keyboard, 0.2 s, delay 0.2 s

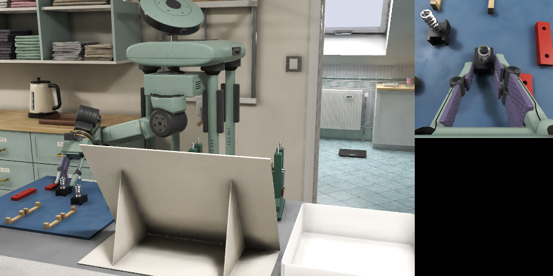R -450 456 1410, -15 74 -65, -97 0 23, 31. Base. Camera 1358, 0 22 98, 100 1 0

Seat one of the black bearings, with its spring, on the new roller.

> d1 r35 x30
